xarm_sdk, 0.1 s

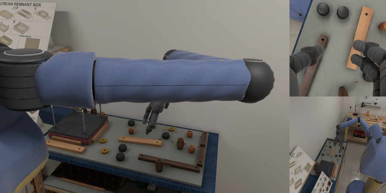R 622 -381 181, -6 33 -94, 95 31 4, 54, tips 0 -39 177, 15 37 178, -15 37 178. Base. Camera -352 -666 801, 87 27 -41, 30 -95 1
arm.set_servo_cartesian([622.0, -380.7, 181.0, 177.5, -19.4, 108.7])
arm.set_gripper_position(300)
arm.move_thumb(0.0, -39.0, 176.7)
arm.move_index(15.2, 37.3, 178.1)
arm.move_middle(-15.2, 37.3, 178.1)
base.move(0.0, 0.0, 0.0)

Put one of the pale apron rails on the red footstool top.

arm.set_servo_cartesian([634.5, -367.3, 182.6, 178.8, -17.2, 106.8])
arm.move_thumb(0.0, -38.8, 176.2)
arm.move_index(15.2, 37.6, 178.1)
arm.move_middle(-15.2, 37.6, 178.1)
